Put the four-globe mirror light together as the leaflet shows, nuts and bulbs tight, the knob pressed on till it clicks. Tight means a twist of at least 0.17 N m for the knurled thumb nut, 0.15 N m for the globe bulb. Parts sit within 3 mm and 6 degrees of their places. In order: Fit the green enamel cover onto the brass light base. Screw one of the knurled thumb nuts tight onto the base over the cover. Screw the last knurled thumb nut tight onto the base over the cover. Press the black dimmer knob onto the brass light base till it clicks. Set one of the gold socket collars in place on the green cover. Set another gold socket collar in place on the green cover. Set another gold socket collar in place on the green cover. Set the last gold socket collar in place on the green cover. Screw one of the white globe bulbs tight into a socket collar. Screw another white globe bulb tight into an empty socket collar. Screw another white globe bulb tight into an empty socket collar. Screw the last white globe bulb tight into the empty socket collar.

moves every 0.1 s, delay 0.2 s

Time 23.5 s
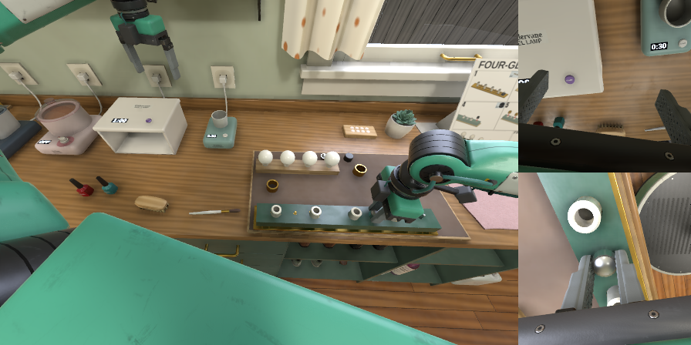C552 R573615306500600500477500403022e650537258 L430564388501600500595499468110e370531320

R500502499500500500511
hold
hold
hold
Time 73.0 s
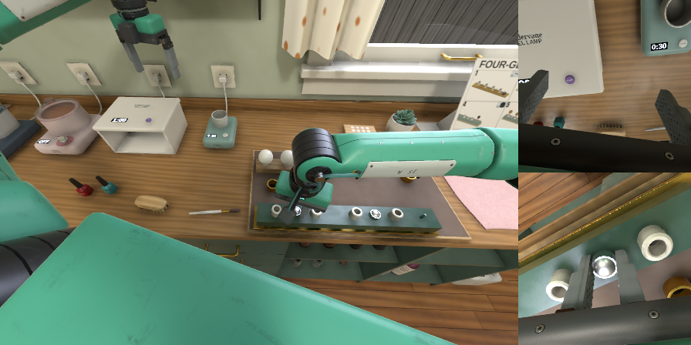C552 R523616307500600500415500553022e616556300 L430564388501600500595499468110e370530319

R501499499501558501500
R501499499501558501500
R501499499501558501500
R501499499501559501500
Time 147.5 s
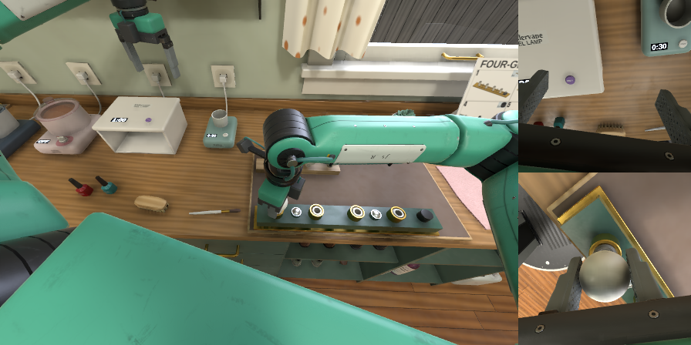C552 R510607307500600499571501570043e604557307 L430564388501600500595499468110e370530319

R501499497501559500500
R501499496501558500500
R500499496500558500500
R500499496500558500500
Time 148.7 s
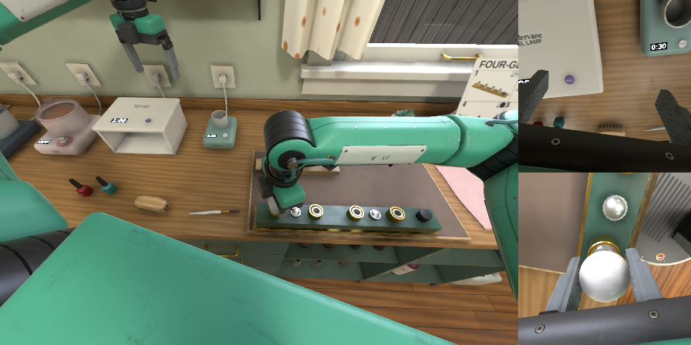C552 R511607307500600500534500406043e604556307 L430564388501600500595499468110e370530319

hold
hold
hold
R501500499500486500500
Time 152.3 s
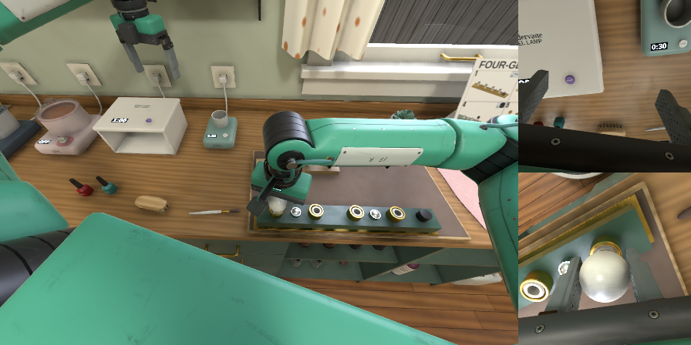C552 R510608307500600500416500554043e603559307 L430564388501600500595499468110e370530319

R500499499501559501500e501499500
R501499499501558501500 Le501498502
R501499499501558501500e502502499
R501499498501559500500
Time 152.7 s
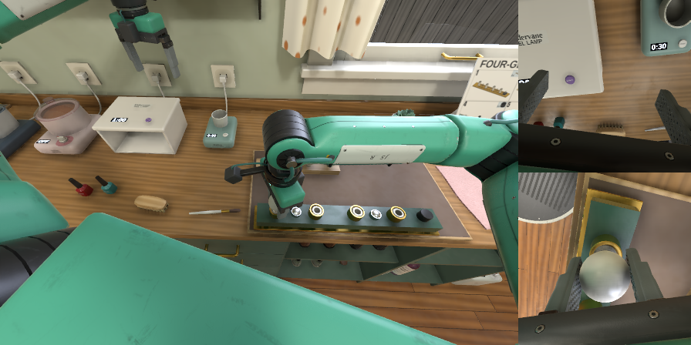C552 R510607307500600499484501599043e604556307 L430563388501600500595499468110e370530319

R501499498501559500500
R501499498501558500500
R501499497501558500500
R501499497501559500500
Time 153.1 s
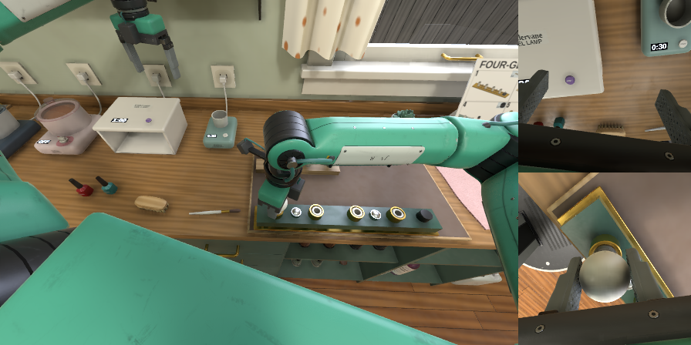C552 R510608307499600499563501578043e604557307 L430564388501600500595499468110e370531319

R501499497500559500500
R501499496500558500500
R501499496500558500500
R500499496500558500500
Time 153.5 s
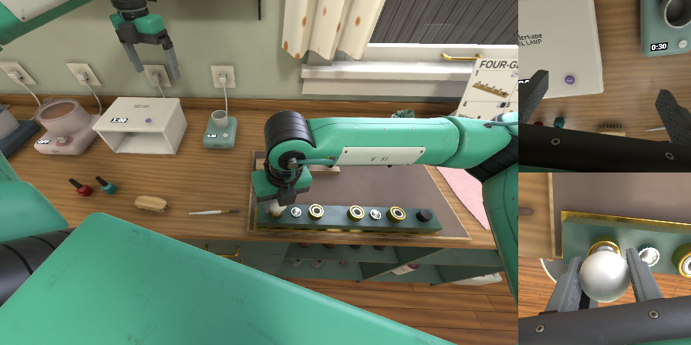C552 R510608307499600500600501504043e604557306 L430564388501600500595499468110e370531319

R500499496500559500500
R500499496500559500500
R499499496500558500500
R499499496500545500500
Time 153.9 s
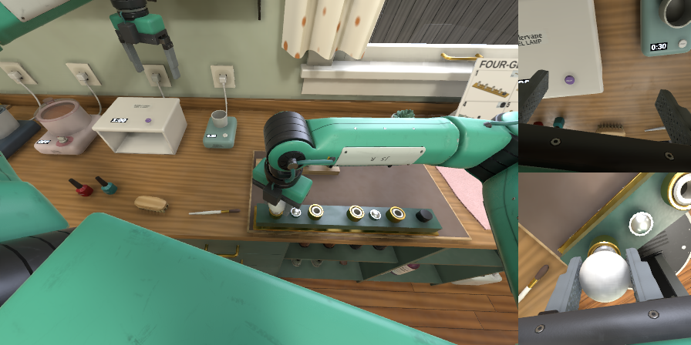C552 R511608307500600500562500421043e604557307 L430564388501600500595499468110e370531319

R499499497500523501500
R499499497500507500500
hold
hold
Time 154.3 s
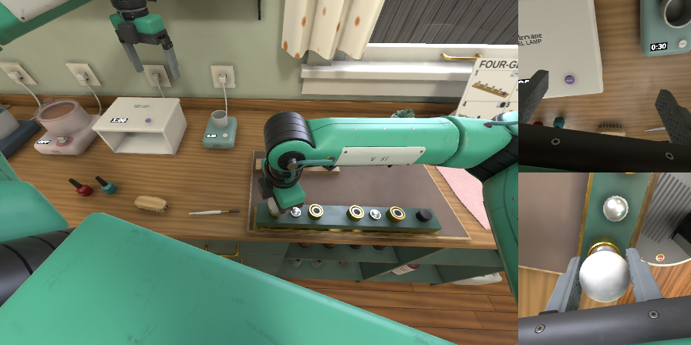C552 R511608307500600500534500406043e604557307 L430564388501600500595499468110e370531319

hold
R499499497500499501512
hold
hold
hold
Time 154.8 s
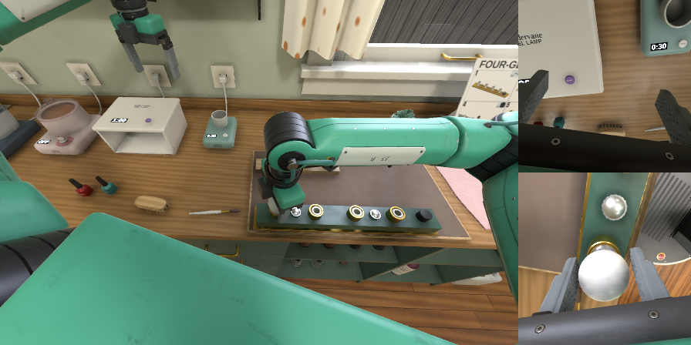C552 R510608307499600500534500406055e604557307 L430564388501600500595499468110e370531319

R501499499500486499500
R501499499500463499500
R500499499500445500500
R500500499500439500500
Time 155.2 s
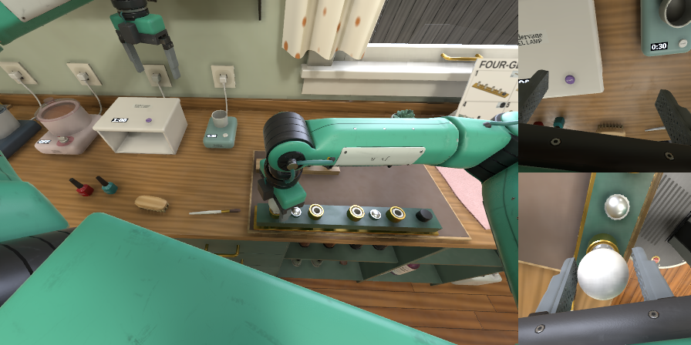C552 R510608307500600500564500423055e604557307 L430564388501600500595499468110e370531319

R501500499500438500500
R501499499500438500500
R500499499500438500500
R500499499500438500500
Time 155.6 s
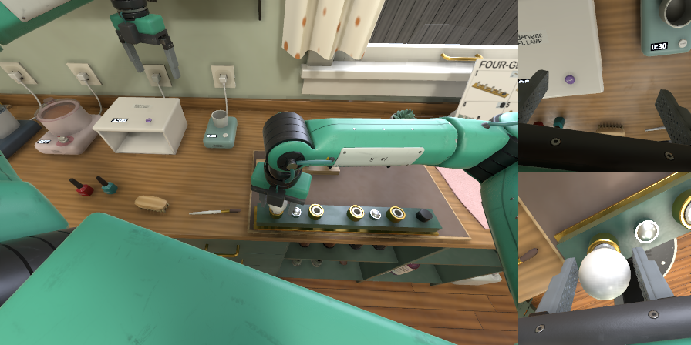C552 R510608307500600500599500490055e604558307 L430564388501600500595499468110e370531319

R500499499500438500500
R501499498500438500500
R501499498500438500500
R500499499500438500500
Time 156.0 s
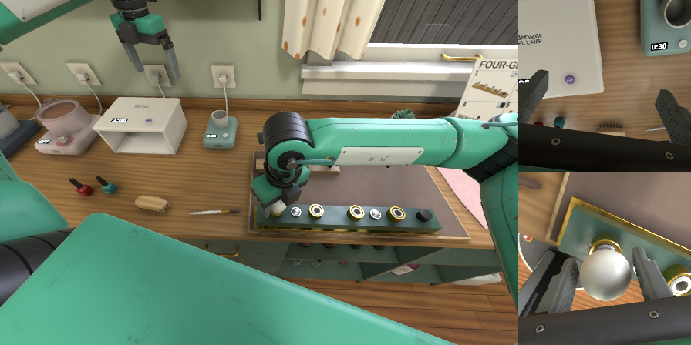C552 R510608307500600500562500579055e604558307 L430564388501600500595499468110e370531319

R500500499500438500500
R500500499500438500500
R501499498500438500500
R501499498500438500500
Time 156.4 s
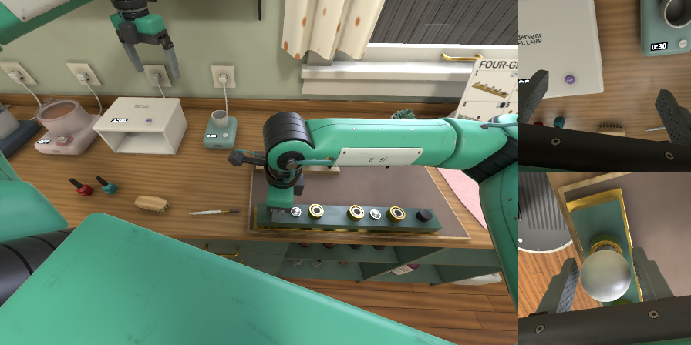C552 R510608307500600500478500597055e604558307 L430564388501600500595499468110e370531319

R500499498500438500500
R500499499500438499500
R500499499500438499500
R501500499500438500500
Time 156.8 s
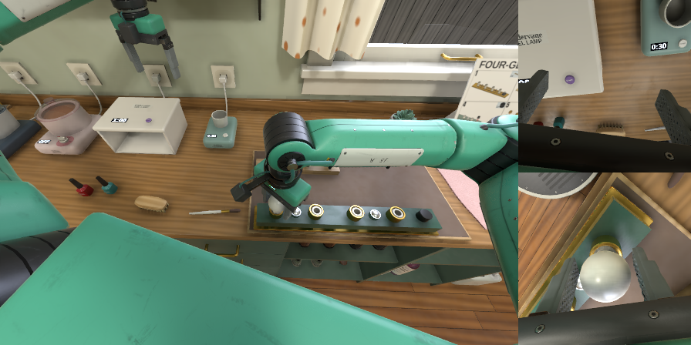C552 R510608307500600500415500553055e603559307 L430564388501600500595499468110e370531319

R501500499500446500500
R501499499500461500500
R500499498500477500479
R500499498500490500500
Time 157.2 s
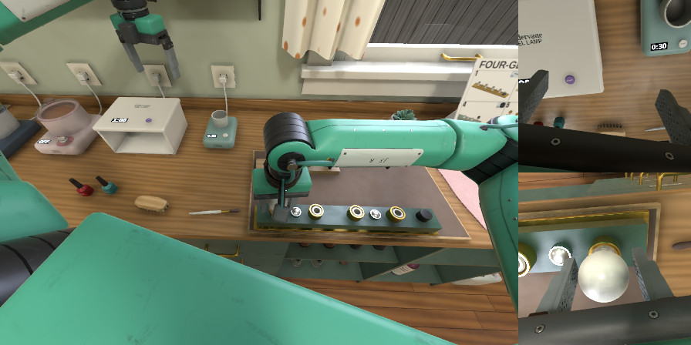C552 R510608307500600500403500477055e604559307 L430564388501600500595499468110e370531319

hold
hold
R499499499500513500500
R499499499500535500500e500496501
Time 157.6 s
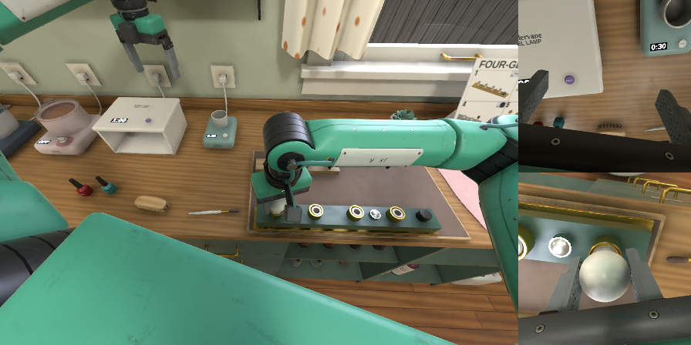C552 R510608307500600500404500472043e603559307 L430564388501600500595499468110e370531319

R499499499500552501500 Le502499502
R500499499501559501500e502500499
R500499499501560501500
R500499499501560501500
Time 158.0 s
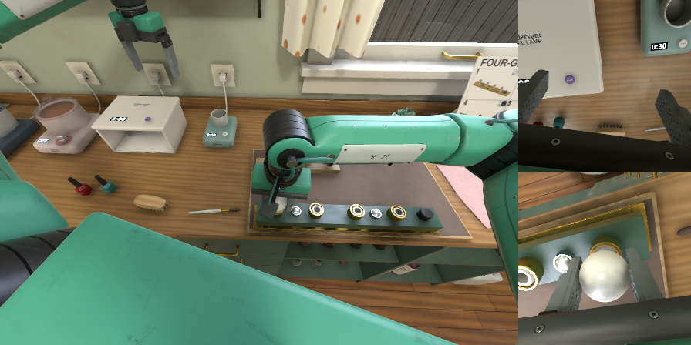C552 R510609307500600500406500534043e604558307 L430564388501600500595499468110e370531319

R500499499500559501500
R500499499501558501500
R500499498501558501500
R501499498501559501500
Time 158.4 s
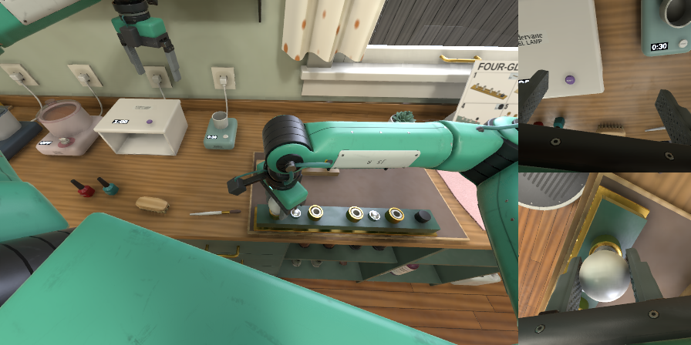C552 R510609307500600499473501596043e603560307 L430566388501600500595499468110e370531319

R501499498501559500500e502497500
R501499498501558500500
R501499498501558500500
R501499498501559500500
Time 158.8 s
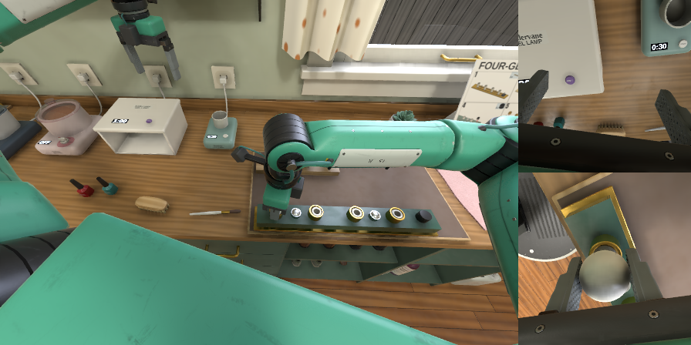C552 R510608307500600499545501589043e604558307 L430564388501600500595499468110e370530319

R501499497501559500500
R501499497501558500500
R501499497501558500500
R500499497500559500500
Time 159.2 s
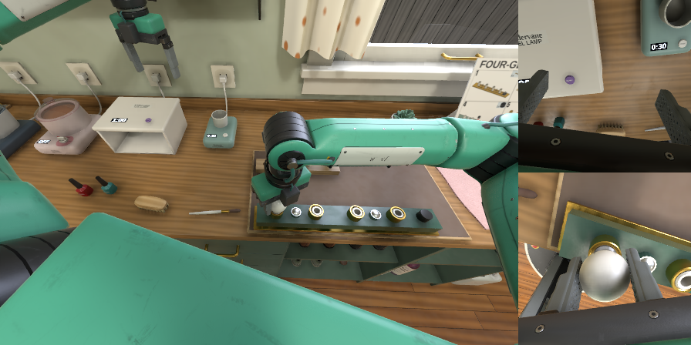C552 R510608307499600500599501515043e604558306 L430564388501600500595499468110e370530319

R500499496500559500500
R500499496500558500500
R500499496500559500500
R500499498500560500500
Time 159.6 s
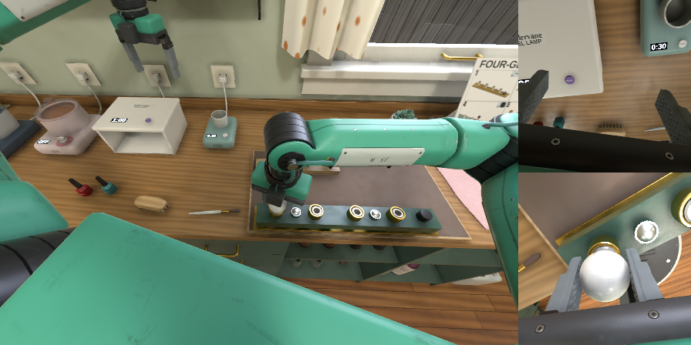C552 R510608307500600500584500446044e604558307 L430564388501600500595499468110e370530319

R501499499500549500500
R502499499500527500500
hold
hold
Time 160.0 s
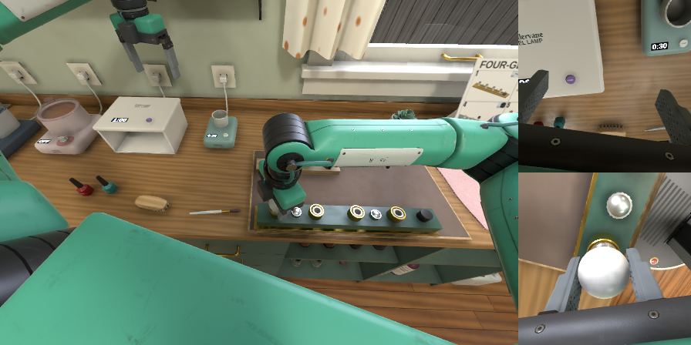C552 R510608307500600500537500407043e604558307 L430564388501600500595499468110e370530319

hold
R502499498500502500512
hold
hold
hold
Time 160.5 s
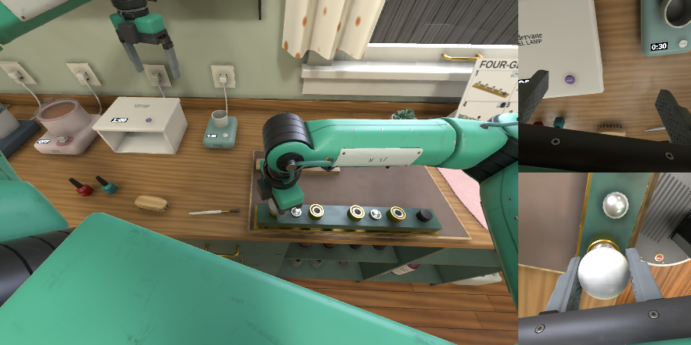C552 R510608306500600500535500406055e604558307 L430564388501600500595499468110e370530319

R500493499
R500483499
R500471499
R501463499
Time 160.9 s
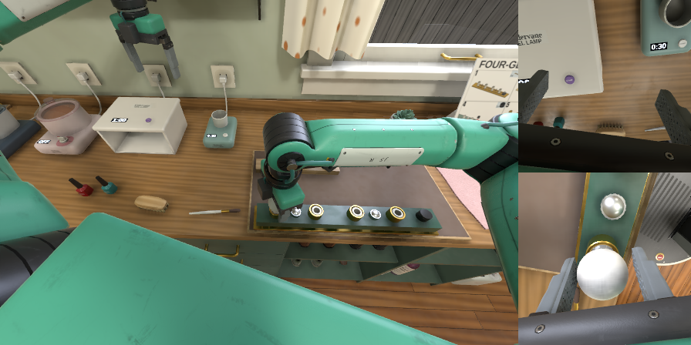C552 R510605306500600500534500406055e604556307 L430564388501600500595499468110e370530319

R502464501501494500500
R503474506500485500500e503476497
R504486514500473500505e505479496
R506494522500461500500e505493497
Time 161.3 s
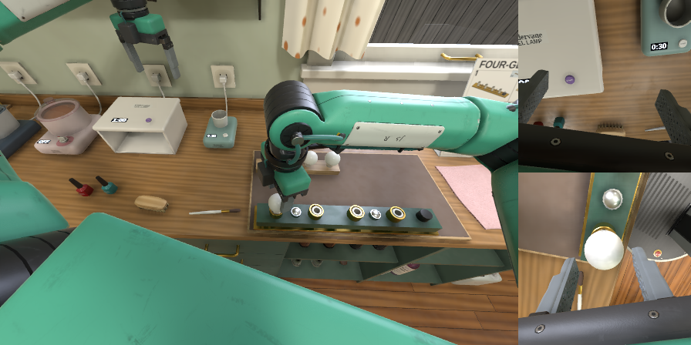C552 R511593307500600500540500408055e604547307 L430564388501600500595499468110e370530319

R508498526500453500500e503508499
R508499528500450500500
R508499529500449500500
R508499528501448500500
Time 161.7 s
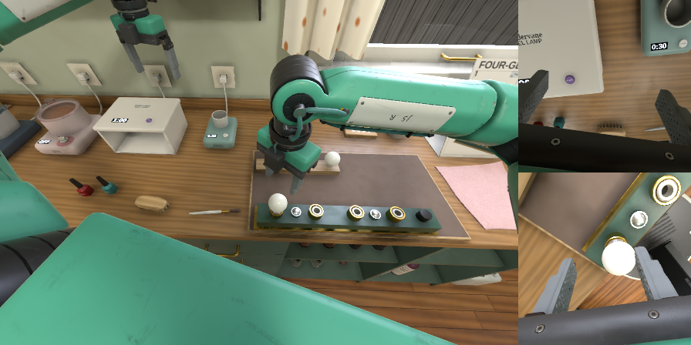C552 R513591319500600499588500452060e605547306 L430564388501600500595499468110e370531319

R508499528501448500500
R508499528501448500500
R508499528501449499500
R508499528500449499500
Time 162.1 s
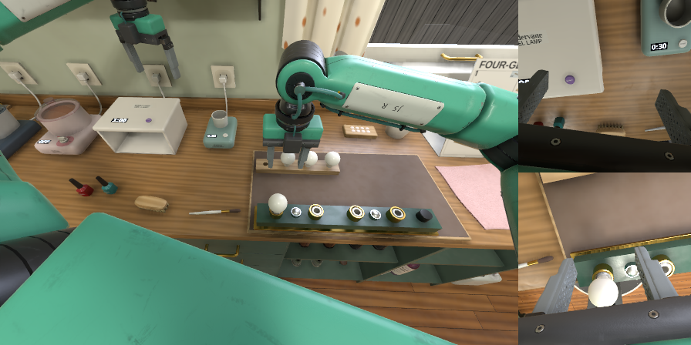C552 R516591331499600500597501524060e606550306 L430564388501600500595499468110e370531319

R508499528500448500500
R508499528500448500500
R507500526501451500500
R506503522501457500500
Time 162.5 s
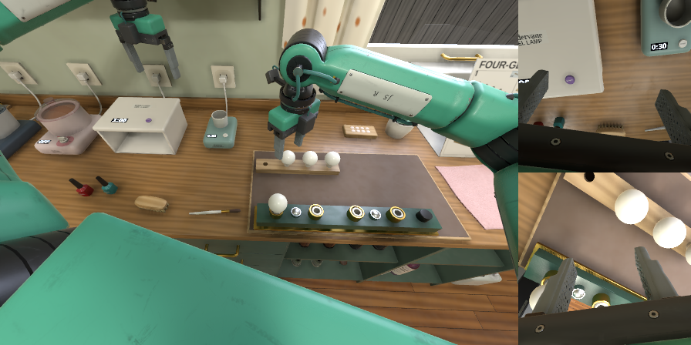C552 R519591342500600499563501578060e604551307 L430564388501600500595499468110e370531319

R505511516501466500500
R503522508500477500500
R501527503500486500500
R501526500500492500500
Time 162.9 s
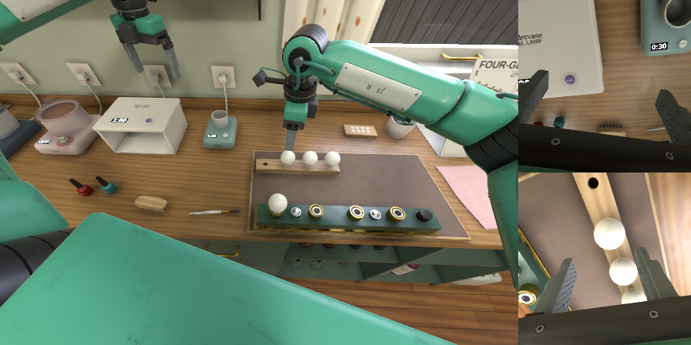C552 R521594350500600500511500599060e603554307 L430564388501600500595499468110e370531319

R501519499500495500500
hold
R500501498
hold
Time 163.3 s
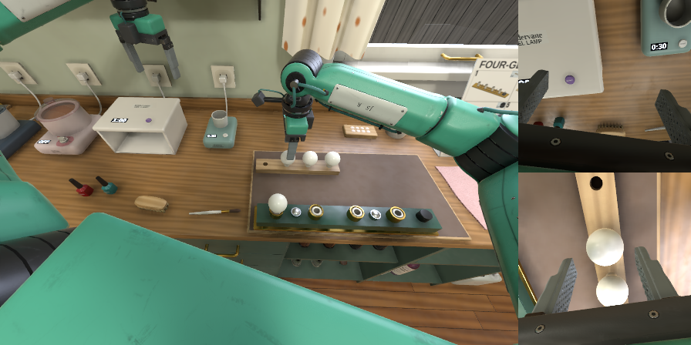C552 R521604351500600500499500600060e603558307 L430564388501600500595499468110e370531319

hold
R501504499
R501510499501501500500
R501517499
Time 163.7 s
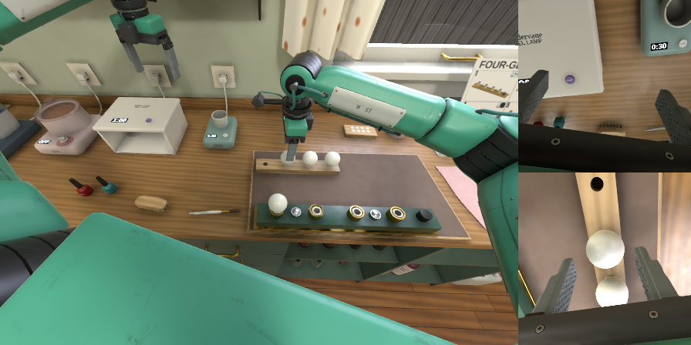C552 R521605351500600500499500600060e603559307 L430564388501600500595499468110e370531319

R501521499
R501522499
R501520499
R500513499
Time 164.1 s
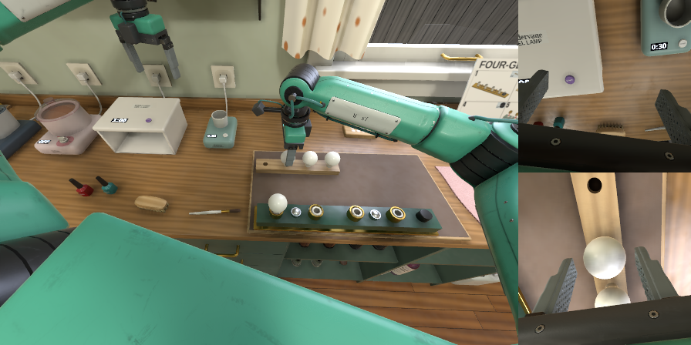C552 R521612351500600500500500600060e604563306 L430564388501600500595499468110e370531319

R500507499
hold
hold
R501499499500500501477
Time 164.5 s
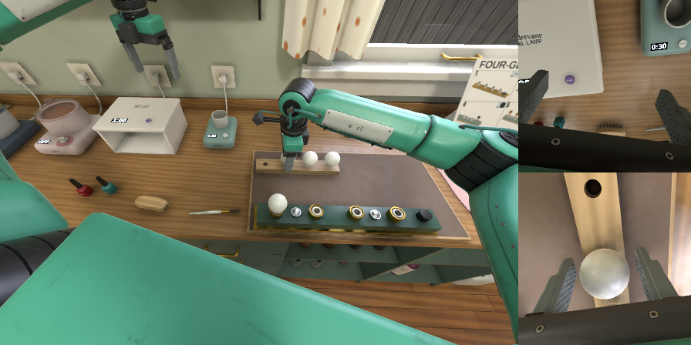C552 R521617351500600500500500600060e604565306 L430564388501600500595499468110e370531319

hold
hold
hold
hold
